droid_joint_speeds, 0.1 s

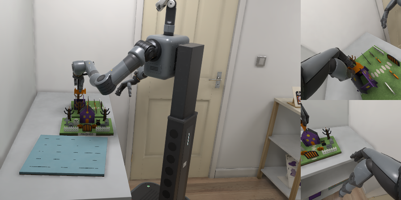R joints 26 72 -59 114 -135 27 -108, 431 -110 78, -10 52 -85, 99 2 -10, 96, tips 17 -13 122, 29 106 123, 6 107 125, -18 107 121. L joints 14 53 -24 112 61 -56 -11, 556 213 150, 6 -5 -100, -70 71 -7, 0, tips 17 -40 123, 24 -53 125, 6 -53 124, -14 -43 56. Torso joints 808. Base. Camera -810 1639 764, 47 -82 -32, -85 -52 9

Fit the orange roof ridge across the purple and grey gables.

[0.00, 0.00, 0.00, 0.00, 0.00, 0.00, 0.00, 0.00, 0.000, 0.000, 0.000, 0.000, 0.000, 0.000, 0.000, 0.000, 0.000, 0.000, 0.000, 0.000, -0.02, -0.01, -0.02, -0.02, -0.02, 0.03, -0.02, 1.00, 0.000, 0.000, 0.000, 0.000, 0.000, 0.000, 0.000, 0.000, 0.000, 0.000, 0.000, 0.000, 0.000, 0.000, 0.000, 0.00]
